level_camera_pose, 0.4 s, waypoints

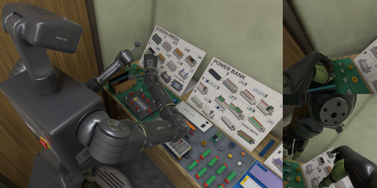R 46 680 926, 5 65 76, -6 -75 65, 72, tips 15 -12 123, 15 106 124, 6 44 74, -10 40 66, -21 39 60. L -77 747 979, 31 89 35, 74 0 -67, 15, tips 15 -32 125, 23 -61 125, 6 -62 125, -10 -40 66, -22 -39 59. Base. Camera 862, 1 72 70, 100 -1 0
R512670482505565576494425565072t500500500i500500500m500500500r500500500l500500500 L481687495531589535574500433015t500500500i500500500m500500500r500500500l500500500 B500500500

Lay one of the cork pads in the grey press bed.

R510669480505565576494424565072t500499499i500500499l501500499 L479686494531588535574500433015t500499499 B405527435
